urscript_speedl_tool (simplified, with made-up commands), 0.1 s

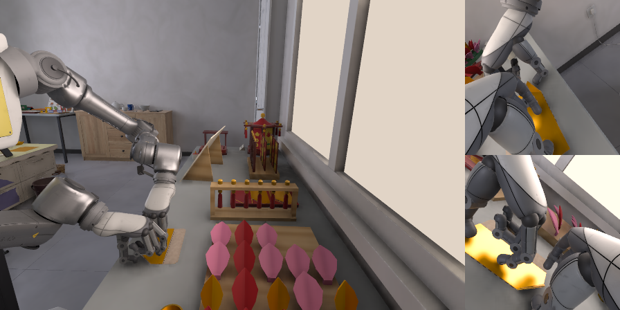R -200 400 493, 26 97 2, 96 -26 10, 26, tips 15 21 122, 17 80 124, 7 47 80, -11 44 72. L -210 406 589, 0 100 -1, 1 1 100, 27, tips 15 -21 122, 17 -80 124, 7 -47 80, -11 -43 71. Base. Camera 412, 1 27 96, 100 -2 0

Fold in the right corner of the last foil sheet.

right: speedl(in_tool([0.043, 0.066, -0.012, 0.00, 0.00, 0.00]), a=5)
right: rq_move(190)
right: set_thumb([0.000, 0.000, 0.000])
right: set_index([0.000, 0.000, 0.000])
right: set_middle([0.000, 0.000, 0.000])
right: set_ring([0.000, 0.000, 0.000])
left: speedl(in_tool([0.000, 0.000, 0.000, 0.00, 0.00, 0.00]), a=5)
left: rq_move(188)
left: set_thumb([0.000, 0.000, 0.000])
left: set_index([0.000, 0.000, 0.000])
left: set_middle([0.000, 0.000, 0.000])
left: set_ring([0.000, 0.000, 0.000])
set_base([0.000, 0.000, 0.00])
